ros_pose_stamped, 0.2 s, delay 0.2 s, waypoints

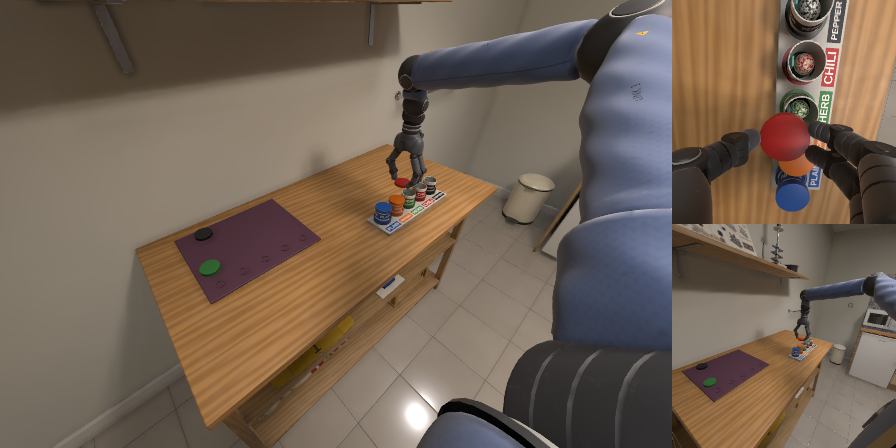R 810 -621 130, -2 0 -100, -95 -30 2, 52, tips 0 -38 177, 15 36 178, -15 36 178. Base. Head -24 40. Camera 134 -43 627, 70 -31 -64, -41 -91 0
pose: {position: {x: 0.8102, y: -0.6207, z: 0.1301}, orientation: {x: 0.807, y: -0.591, z: -0.007, w: 0.008}}
gripper: {position: 0.0519}
thumb: {thumb_x: 0.0000, thumb_y: -0.0382, thumb_z: 0.1766}
index: {index_x: 0.0152, index_y: 0.0363, index_z: 0.1779}
middle: {middle_x: -0.0152, middle_y: 0.0361, middle_z: 0.1778}
base: {forward: 0.0000, left: 0.0000, turn_left: 0.000}
head: {pan: -0.422, tilt: 0.695}

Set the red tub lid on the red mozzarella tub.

pose: {position: {x: 0.8097, y: -0.6951, z: 0.1201}, orientation: {x: 0.807, y: -0.591, z: -0.005, w: 0.013}}
gripper: {position: 0.0371}
thumb: {thumb_x: 0.0000, thumb_y: -0.0349, thumb_z: 0.1763}
index: {index_x: 0.0152, index_y: 0.0337, index_z: 0.1783}
middle: {middle_x: -0.0152, middle_y: 0.0337, middle_z: 0.1780}
base: {forward: -0.0001, left: 0.0007, turn_left: 0.000}
